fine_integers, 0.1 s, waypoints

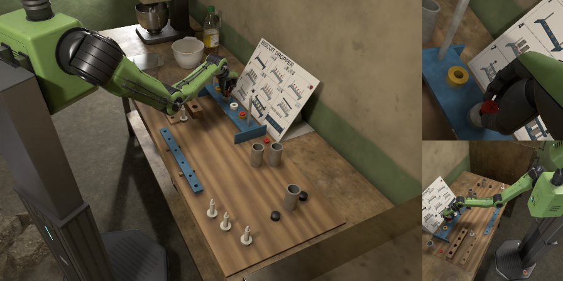R 696 -140 116, 2 0 -100, 100 4 2, 17, tips 15 31 124, 24 62 125, 6 63 125, -10 43 56. Base. Camera -376 -855 969, 60 45 -66, 60 -80 0
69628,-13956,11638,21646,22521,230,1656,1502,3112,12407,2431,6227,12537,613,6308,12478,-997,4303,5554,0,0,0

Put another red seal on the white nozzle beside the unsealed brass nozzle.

69614,-13999,11478,21731,22428,349,229,1666,4268,12101,2297,5607,12357,597,5897,12332,-993,4251,5564,1,0,-2
